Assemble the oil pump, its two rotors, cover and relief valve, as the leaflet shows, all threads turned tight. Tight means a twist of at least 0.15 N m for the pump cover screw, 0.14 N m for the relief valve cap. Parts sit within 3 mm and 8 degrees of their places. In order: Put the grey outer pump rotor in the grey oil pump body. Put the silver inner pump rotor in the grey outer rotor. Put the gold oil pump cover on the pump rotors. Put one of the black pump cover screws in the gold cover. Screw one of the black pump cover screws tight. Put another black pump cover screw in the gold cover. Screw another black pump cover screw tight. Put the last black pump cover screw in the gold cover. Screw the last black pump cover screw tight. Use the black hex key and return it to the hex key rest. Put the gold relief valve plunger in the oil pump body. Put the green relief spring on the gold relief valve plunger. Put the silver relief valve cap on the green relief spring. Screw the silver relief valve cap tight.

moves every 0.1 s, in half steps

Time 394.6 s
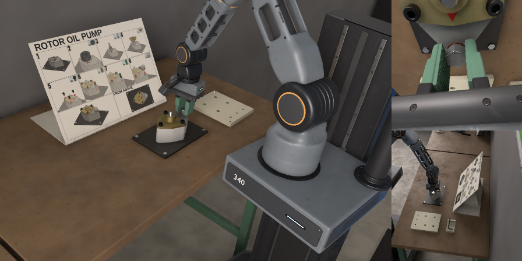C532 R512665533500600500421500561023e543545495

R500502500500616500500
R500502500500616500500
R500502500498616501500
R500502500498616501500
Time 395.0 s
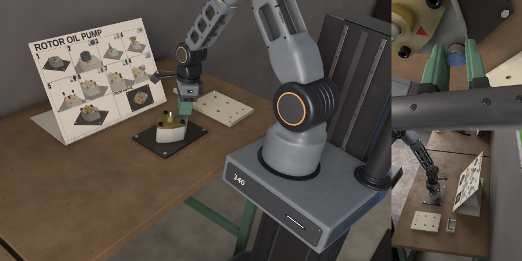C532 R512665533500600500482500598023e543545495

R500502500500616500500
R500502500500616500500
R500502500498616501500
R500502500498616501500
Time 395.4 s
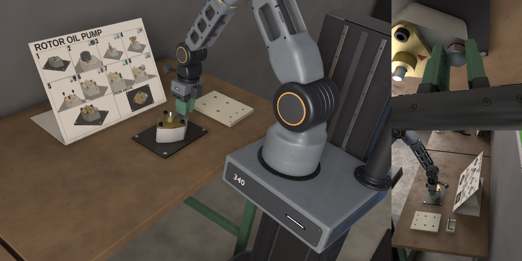C532 R512665533500600500570500572023e543545495

R500502500500614500500
R500502500498614501500
R500502500500614503500
R500502500500616500500
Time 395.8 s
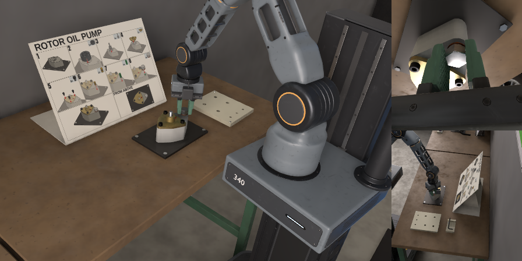C532 R512665533500600500600500497023e543545495

R500502500500616500500
R500502500501614502500
R500502500498614501500
R500500500498614501500
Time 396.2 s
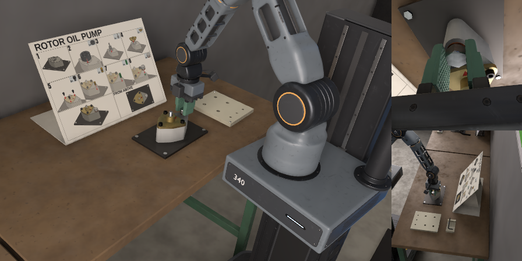C532 R512665533500600500564500423023e543545495

R500500500500614500500
R500500500500614500500
R500500500501614502500
R500500500501614502500
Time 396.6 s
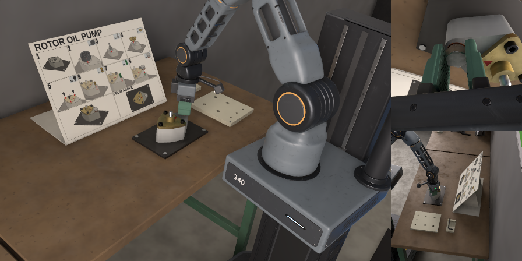C532 R512665533500600500486500401023e543545495

R500500500500606500500
R500500500500566500500
R500500500500526500500
hold
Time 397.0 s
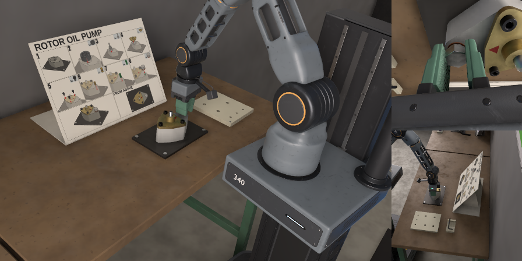C532 R512665533500600500448500415023e543545495

hold
R500500500500500500510
hold
hold
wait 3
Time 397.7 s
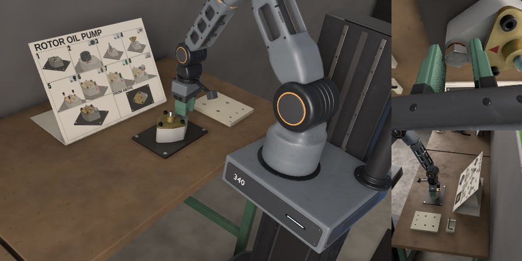C532 R512665533500600500448500415033e543545495

R500500500500492500500
R500500500500454500500
R500500500500412500500
R500500500500390500500
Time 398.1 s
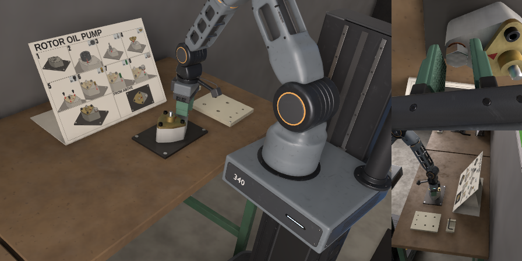C532 R512665533500600500478500402033e543545495

R500500500500386500500
R500500500500388500500
R500500500500386500500
R500500500500386500500
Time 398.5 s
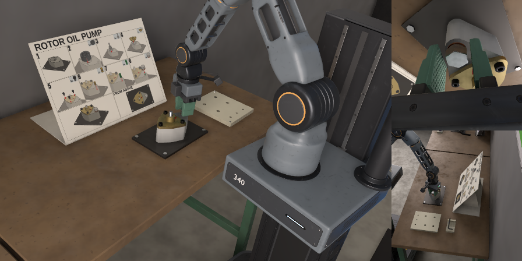C532 R512665533500600500558500419033e543545495

R500500500500388500500
R500500500500386500500
R500500500500386500500
R500500500500386500500
